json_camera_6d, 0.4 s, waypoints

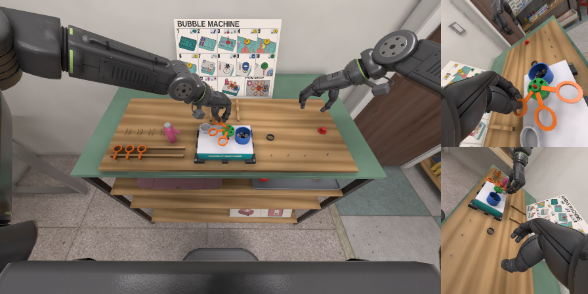R 288 -125 533, -1 58 82, -93 -30 21, 46, tips 13 10 104, 20 69 105, 5 69 106, -8 34 56, -18 34 49. L 3 -92 564, 5 53 84, -88 43 -22, 0, tips 12 -33 105, 20 -45 105, 5 -45 106, -8 -35 49, -18 -34 45. Base. Head 0 54. Camera 523, 0 -58 -82
{"right": {"position": [0.288, -0.125, 0.533], "rotation": [-0.369, 0.757, -0.539, -0.930, -0.304, 0.209], "gripper": 0.046, "thumb": [0.013, 0.010, 0.104], "index": [0.020, 0.069, 0.105], "middle": [0.005, 0.069, 0.106], "ring": [-0.008, 0.034, 0.056], "little": [-0.018, 0.034, 0.049]}, "left": {"position": [0.003, -0.092, 0.564], "rotation": [0.481, 0.729, -0.488, -0.876, 0.428, -0.223], "gripper": 0.000, "thumb": [0.012, -0.033, 0.105], "index": [0.020, -0.045, 0.105], "middle": [0.005, -0.045, 0.106], "ring": [-0.008, -0.035, 0.049], "little": [-0.018, -0.034, 0.045]}, "base": [0.000, 0.000, 0.000], "head": [0.002, 0.951]}

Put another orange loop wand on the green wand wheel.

{"right": {"position": [0.288, -0.125, 0.533], "rotation": [-0.369, 0.757, -0.539, -0.929, -0.304, 0.209], "gripper": 0.046, "thumb": [0.013, 0.010, 0.104], "index": [0.020, 0.069, 0.105], "middle": [0.005, 0.068, 0.106], "ring": [-0.008, 0.033, 0.056], "little": [-0.018, 0.034, 0.049]}, "left": {"position": [-0.009, -0.083, 0.557], "rotation": [0.743, 0.555, -0.373, -0.668, 0.643, -0.375], "gripper": 0.000, "thumb": [0.012, -0.041, 0.102], "index": [0.019, -0.041, 0.104], "middle": [0.005, -0.040, 0.103], "ring": [-0.009, -0.035, 0.049], "little": [-0.018, -0.035, 0.044]}, "base": [0.000, 0.000, 0.001], "head": [0.002, 0.950]}
